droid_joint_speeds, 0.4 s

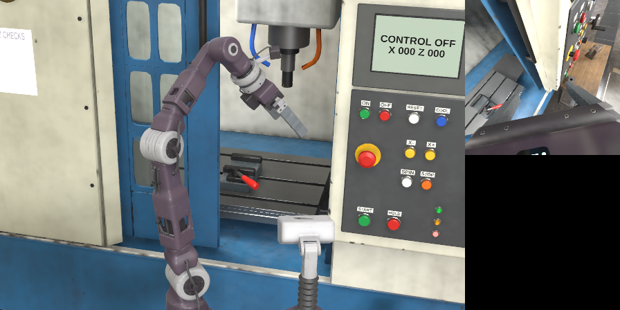R joints 6 -12 26 65 -11 90 23, 402 36 1435, 64 -5 -77, -8 -100 0, 110. Camera -575 -1358 2116, 46 78 -41, 86 -51 1

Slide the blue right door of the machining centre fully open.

done
